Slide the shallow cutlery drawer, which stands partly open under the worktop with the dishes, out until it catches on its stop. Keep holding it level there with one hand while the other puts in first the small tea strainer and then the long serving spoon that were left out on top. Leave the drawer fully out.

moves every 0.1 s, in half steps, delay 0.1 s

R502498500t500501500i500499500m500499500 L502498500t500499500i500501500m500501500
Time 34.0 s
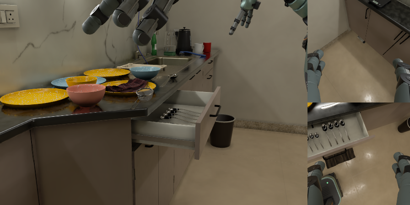C516 R591511586480590539561480577126t500425646i512574647m488574647e669501568 L484503328439573470458502591126t500575645i512426647m488426647e578499310

R495506495493504504500t500509500i500491500m500491500 L502504501502500500500t500495500i500505500m500505500
R482520492479512507500t500512500i500488500m500488500 L503512503506498499500i500505500m500505500
R473528490471518509500t500511500i500489500m500489500 L500526510513494495500t500497500i500501500m500501500
R471528488469520509500t500508499i500490499m500490499 L500542518519490492500t500491503i500506502m500506502
R470526486469520509500t500506500i500489500m500489500 L504556526524488488500t500499500i500501500m500501500
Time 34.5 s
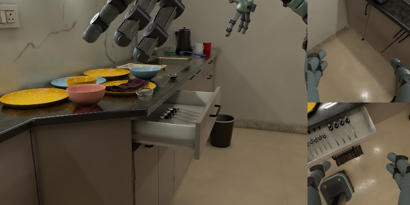C516 R585517584478595524570498571104t500439646i512559647m488559647e668499568 L483509331443578474454496589121t500569646i512431647m488431647e575503310

R470526486469522509500t500506500i500496500m500496500 L505564530527486485500t500493502i500507502m500507502
R470524486471522509500t500506500i500495500m500495500 L503566532529486483500t500487502i500511502m500511502
R468522485471520509500t500501500 L504568534531484483500t500502499i500498499m500498499
R468522485471520509500t500510501i500487500m500487500 L504564536529484483500t500507498i500495498m500495498
R468522485471522509500t500502500i500499500m500499500 L505564538529484483500t500510497e475544506
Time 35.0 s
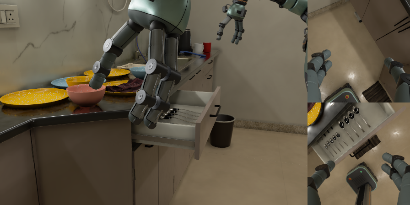C516 R576524580474596501582522553087t500446646i512550647m488550647e665495568 L484528341459591490440481578112t500565647i512435648m488435648e569512311

R468520487469522509500t500504500i500497500m500497500 L507562539529482483500e456574512
R466520485469522507500t500499499i500505500m500505500 L504562544528484481500e459582518
R466520485471522507500 L504560544527484482500e462564521
R466520485471522507500 L505560548528482479500e470560521
R468520485471522507500 L505556548526484480500e472558523
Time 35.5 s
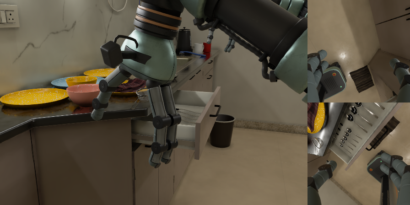C516 R566530575465592481588539526085t500448646i512551647m488551647e661496569 L485545353476597510424475560120t500569645i512432647m488432647e559530315

R466518487471522507500 L505554550526484480500e473558525
R466518485471522507500 L504552552526482480500e474558529
R466518485470522505500 L502550553524482478500e477560532
R464518488468522505500 L502550555524482478500e478558536
R464518488470522505500 L503550557523482476500
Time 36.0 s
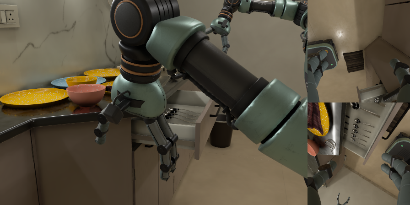C516 R555535571455582464588546494086t500448645i512551647m488551647e658497571 L486560369492595530411480541120t500569645i512432647m488432647e552545323

R466516487470522505500 L503548559523482476500
R467516489470524505500 L502546561523482476500
R469516489470522505500 L501542559523482476500
R470516486470522505500 L504542561521484475500
R471516488470522505500 L502542563520484473500
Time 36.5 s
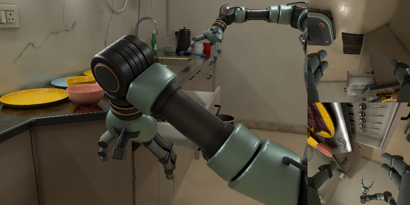C516 R545540568443568454582544463086t500448645i512551647m488551647e655501573 L487573386508586550403496523120t500569645i512432647m488432647e548560334

R471516490470522505500 L500538564519482475500
R471516490470524505500 L503538565518482473500
R473514490470524505500 L503538567518482473500
R475514489470522503500 L503534567518484473500
R475514489470522503500 L504534569518484471500
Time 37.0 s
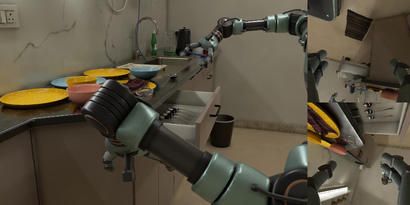C516 R537544566430551450569531435086t500448645i512551647m488551647e654507574 L487583405519573566402519508120t500569645i512432647m488432647e547572348

R477514491470522503500 L502532569516484472500
R480514492470522503500 L504532569516484472500
R480514492470524503500 L504530571516482470500
R482512492472524502500 L504528571516484470500
R484510493472524502500 L504528573514484470500
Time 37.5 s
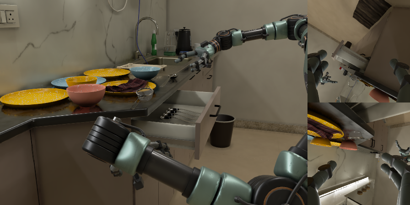C516 R529548564418535454552511415086t500448645i512551647m488551647e654513575 L488592425527555579411546498120t500569645i512432647m488432647e548580362

R486508493470522503500 L506528572514484470500
R488510494469522501500 L507526574513484468500
R491512496471522500500e506534501 L506524572513484468500
R490510494471524500500e508540498 L507524574511484469500
R490508494471524498500e508526498 L509524576511486469500
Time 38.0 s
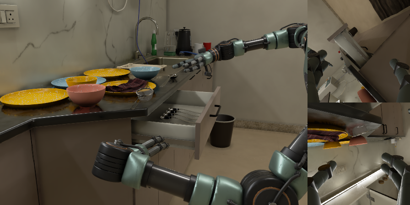C516 R525551563409523465532486406086t500448645i512551647m488551647e656522575 L490599446528536589430571493120t500569645i512432647m488432647e550586376

R495506495471522498500e502508500 L509522574511486469500
R497506495473522500500e498502500 L507518566510486471500
R499504494475520500500e498502500 L509516564510488473500
R501504494477518499500e500508500 L509516555509488475500
R501504496479516497500 L508512552507490476500
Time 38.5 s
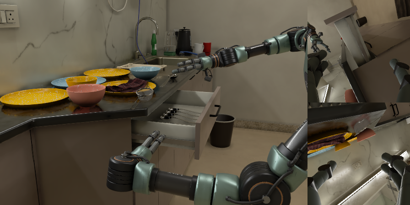C516 R523553563404516479514462408086t500448645i512551647m488551647e656524575 L492604465525520595453588494120t500569645i512432647m488432647e554589388

R501504496481514496500 L506510546506492480500
R501502496487510499500 L506506534505492487500
R503500495489508498500 L505504523504494489500
R503500495491508498500 L504502519502496489500
R503498497492508500500 L503502522502496491500
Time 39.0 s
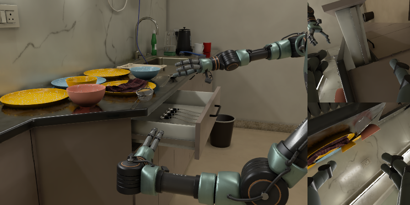C516 R522555562402517486504450413086t500448645i512551647m488551647e658531574 L493606475522513597467594495120t500569645i512432647m488432647e556589394

R501498498492506500500e503512495 L505506521504496491500
R501498498490506500500 L505504523504496489500
R503500497483512498500e500512500 L507508539504492481500
R503500497474520496500 L512512563506488472500
R505504495470522495500 L515512575508488472500
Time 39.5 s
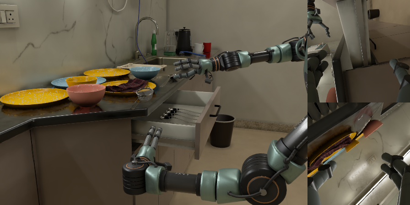C516 R522555562402517493496440420086t500448645i512551647m488551647e658535574 L494608484518507598480598496120t500569645i512432647m488432647e557590399

R505506495470520495500 L514510579506490474500
R503504497470520493500 L512506577506492480500
R501504498470520493500 L512504571503494487500
R501504498470520493500 L511500555
R501504498470518493500 L508498533
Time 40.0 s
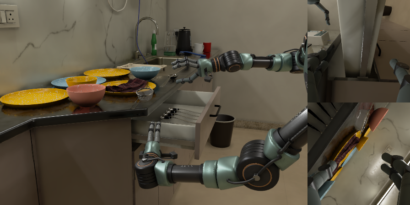C516 R522558563403523508476419446086t500448645i512551647m488551647e657550570 L498611506511500599500600500120t500569645i512432647m488432647e559587413

R499504496467518491500 L504498516
R499504496467518491500 L503496503500500500500
R497504497469516491500
R496504499469516491500 L501498498
R493504497467516489500
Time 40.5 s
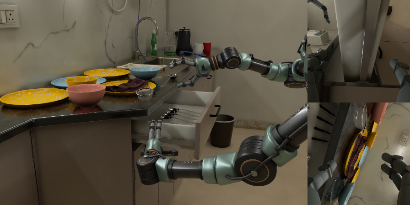C516 R521560563407535514463410478086t500448645i512551647m488551647e650564564 L498611508511500599500600500120t500569645i512432647m488432647e559586414

R493504496467514489500
R490502494469514489500
R490502494468514487500
R488502494468512487500
R486502493468512487500
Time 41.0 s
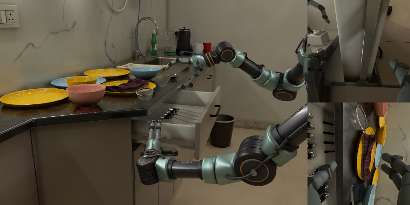C516 R518562562414550513452413512086t500448645i512551647m488551647e636574558 L498611508511500599500600500120t500569645i512432647m488432647e559586414

R486500491468512487500
R485500489468512485500
R485498489468512485500
R483498488468512485500
R482498486469512482500
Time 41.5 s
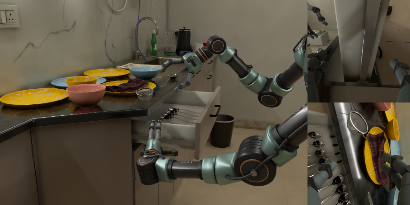C516 R513563559423564504444429543086t500448645i512551647m488551647e618577552 L498611508511500599500600500120t500569645i512432647m488432647e559586414

R482496486469512482500
R482494484469512482500
R481494482471512480500
R481492480471512480500
R481492478471512480500
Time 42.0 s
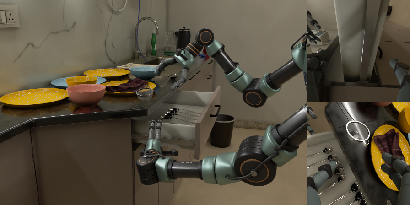C516 R509563555434575492440453565086t500448645i512551647m488551647e604575547 L498611508511500599500600500120t500569645i512432647m488432647e559586414

R479492478473512482500
R474490477475512481500
R470492478480508484500
R466494479485506489500
R468498485492504494500
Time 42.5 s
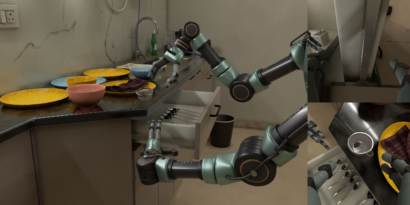C516 R500561549446582479441482579086t500448645i512551647m488551647e586567540 L498611508511500599500600500120t500569645i512432647m488432647e559586414

R475500489497500497500
R487498495
hold
hold
hold
hold
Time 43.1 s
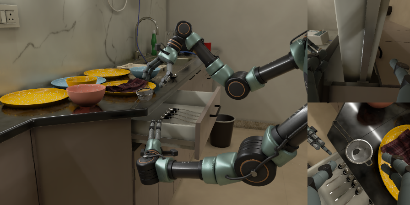C516 R496562548448582478441484579086t500448645i512551647m488551647e583565538 L498611508511500599500600500120t500569645i512432647m488432647e559586414

R501498498
hold
R503496497 L503494497
hold
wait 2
R495506495 L502498508t500496500i500502500m500502500
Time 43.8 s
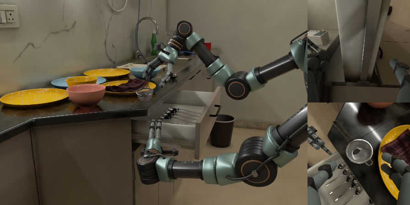C516 R497561548448582478441484579086t500448645i512551647m488551647e583566538 L499610508511500599500600500120t500569645i512432647m488432647e560586414

R486518493 L503498520t500497501
R477530489 L502500534t500493501i500504501m500504501
R472538486t500506500i500497500m500497500 L503500547t500499500i500501500m500501500
R475538487t500507500i500496500m500496500 L503498547t500498501i500502501m500502501
R479534488i500496500m500496500 L505498540t500500499i500502499m500502499
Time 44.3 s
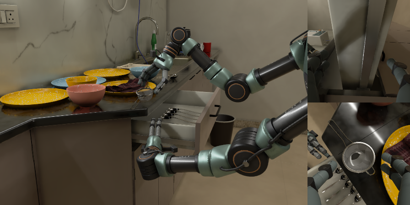C516 R490570545448582478441484579079t500452645i512549647m488549647e581567533 L499611518511500599500600500112t500565646i512435647m488435647e555580420

R486524491t500502500i500496500m500496500 L506498525t500499500i500501500m500501500
R492512494i500496500m500496500 L503496514t500495501i500504501m500504501
R497504495i500495500m500495500 L503496503t500499500i500501500m500501500
Rt500501500 L502496500t500497500i500503500m500503500
Rt500498500i500500499m500500499 Lt500501499i500499499m500499499
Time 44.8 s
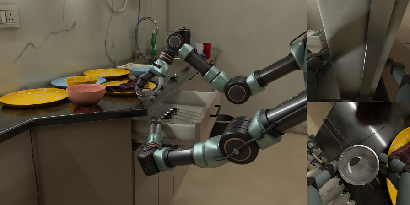C516 R488574544448582478441484579072t500454645i512544647m488544647e581568531 L499611522511500599500600500106t500561646i512438647m488438647e552576423

Rt500504500i500497500m500497500 Lt500499499i500502499m500502499
Rt500503500i500497500m500497500 Lt500498499i500503499m500503499
Rt500505500i500495500m500495500 Lt500496500i500504500m500504500
Rt500505500i500495500m500495500 Li500505500m500505500
Rt500505500i500495500m500495500 Lt500497500i500506500m500506500
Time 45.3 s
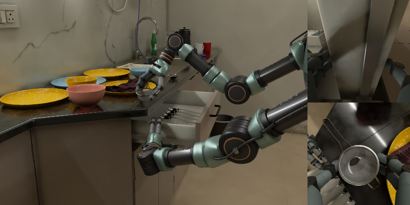C516 R488574544448582478441484579063t500459646i512539647m488539647e581568531 L499611522511500599500600500098t500558646i512443647m488443647e552575423

Rt500505500i500495500m500495500
Rt500501500i500499500m500495500 Lt500498500i500501500m500501500
Rm500495500 L503498497t500498500i500499500m500499500
Rt500499500m500495500 Lt500497500
Rt500504500i500498500m500499500 Lt500496500
Rt500508499i500495499m500497499 Lt500496500
Rt500512498i500493499m500495499 Lt500499501i500504501m500504501
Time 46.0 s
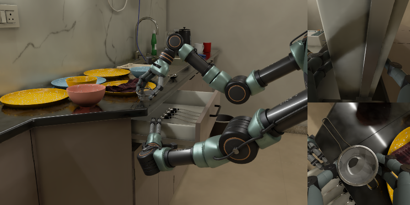C516 R488574544448582478441484579057t500461646i512537647m488534647e581568531 L499611522511500599500600500093t500554645i512444646m488443646e552576423

Rt500510498m500494499 Lt500495501i500507501m500507501
Ri500492499m500493499 Lt500492501i500509501m500510501
Lm500508500
R502490500
R502482500 Lt500492500
R507470503 Lm500507501
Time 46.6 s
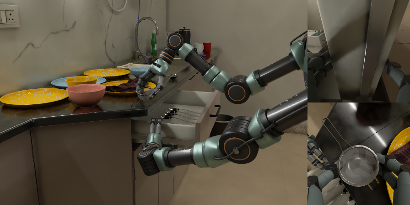C516 R488572544448582478441484579056t500462645i512537646m488534647e580568532 L499611522511500599500600500091t500554646i512445647m488445646e552576423

R512460506
R512460506
R510470506
R507482503
hold
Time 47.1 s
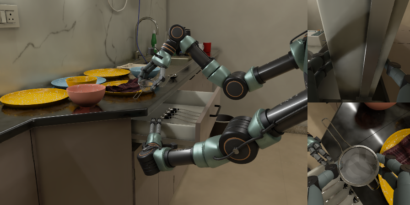C516 R490565546448582478441484579056t500462645i512537646m488534647e579564534 L499611522511500599500600500091t500553646i512445647m488445647e552575423

hold
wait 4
L505496497
hold
hold
hold
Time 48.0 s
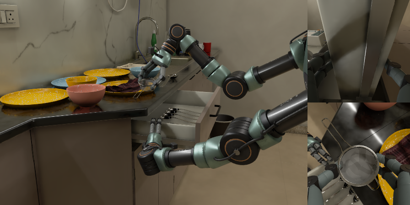C516 R490565546448582478441484579056t500462645i512537646m488534647e579564534 L499611522511500599500600500091t500554646i512446647m488445647e552576423

L511496495500504500500t500483500i500514501m500514501
L521496491500508500500t500470497i500524499m500524499
L534498486500516500500t500464495i500528499m500529499
L545498481500522500500t500463494i500529498m500530498
L551496480500526500500t500463494
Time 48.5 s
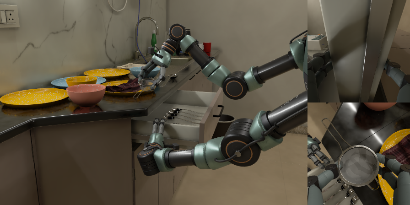C516 R490564546448582478441484579056t500462645i512537646m488534647e579564534 L505611520521500598500600500089t500553646i512447647m488446647e553577422

L557496479500528500500
L557498479502530500500
L555498479502530500500
L553496480500528500500
L551496482500526500500
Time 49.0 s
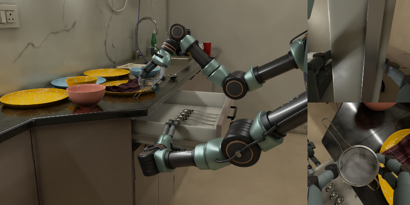C516 R490565546448582478441484579056t500462645i512537646m488534647e579564534 L519611516544500590500600500089t500552646i512446647m488446646e553577422

L547496483500524500500
L538496485502520500500
L528496487502516500500
R501498498 L522496489502512500500
L516496490502508500500
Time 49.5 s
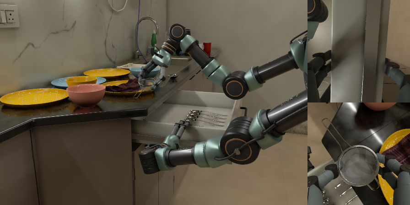C516 R490565546448582478441484579056t500462645i512537646m488534647e579564534 L527611513558501582500600499088t500552646i512446647m488447647e552576424

L516496490
hold
hold
R515494501
R529496510
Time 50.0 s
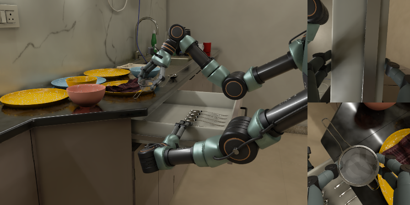C516 R491565547448582478441484579056t500462645i512537646m488534647e580565535 L527611513559501581500600499088t500552646i512446647m488448647e553576424

R550496519
R568496527
R585496538
R594498544
R595500548500502500500
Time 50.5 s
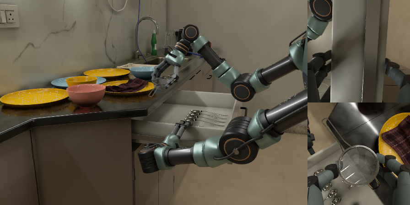C516 R509565556448582478441484579056t500462645i512537646m488534647e597569548 L527611513559501581500600499088t500552646i512446647m488448647e553576424

R592506553500504500500
R582516561500506500500
R569524566500508500500
R558532573500510500500
R553538580500512500500
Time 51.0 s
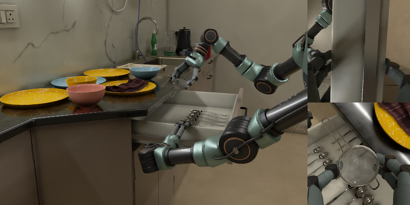C516 R528571572447582481446484582056t500462645i512537646m488534647e622565563 L527611513559501581499600499088t500552646i512446647m488448647e552576424

R549540581500514500500
R550542583502516500500
R549542581502514500500
R549542579500514500500
R539544571500514500500
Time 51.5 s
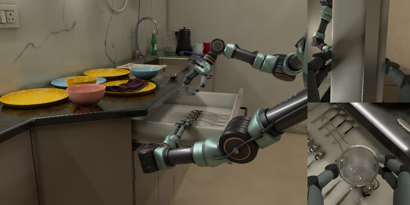C516 R542585598445583489458484589056t500462645i512537646m488534647e646552571 L527611513559501581499600499088t500552646i512446647m488448647e552576424

R524546560502510501500
R504550546502506501500
R489552531502504500500
R475552518
R470550511
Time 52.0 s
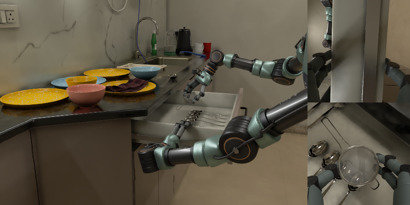C516 R541600611444583492463484591056t500462645i512537646m488534647e639560568 L527611513559501581499600499088t500552646i512446647m488448647e552576424

R469546507
R474538502
R481526498
R489516496
R493510496
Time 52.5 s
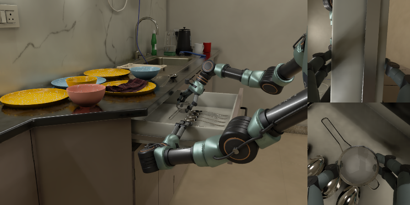C516 R535610612444583492463484591056t500462645i512537646m488534647e628566564 L527611513559501581499600499088t500552646i512446647m488448647e552576424

R497502497500502502500t500507499i500494499m500494499
Rt500502500i500498500m500498500
Rt500499500i500501500m500501500
Rt500498500i500502500m500502500
Rt500497500i500504500m500504500
